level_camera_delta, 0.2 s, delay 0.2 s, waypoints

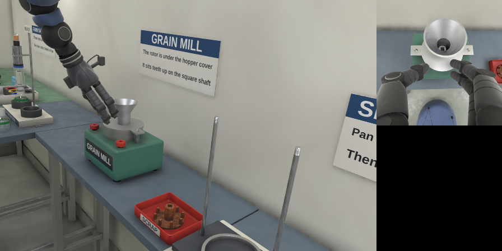R -240 288 932, 39 87 31, 61 0 -79, 48, tips 0 -35 176, 15 34 178, -15 38 178. Base. Camera 482, 3 31 95, 100 -9 0

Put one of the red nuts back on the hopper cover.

R477497527488527518487t500511498i500492499m500491499 B500500500
